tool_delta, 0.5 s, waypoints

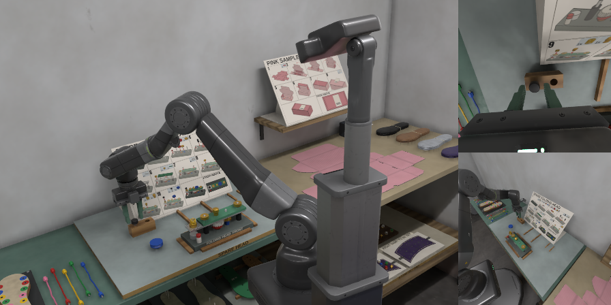R -390 813 1379, 0 100 0, 84 0 55, 38. Base. Camera 1699, -3 39 92, 100 7 0

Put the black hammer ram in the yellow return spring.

R500500509500500500462 B500500500
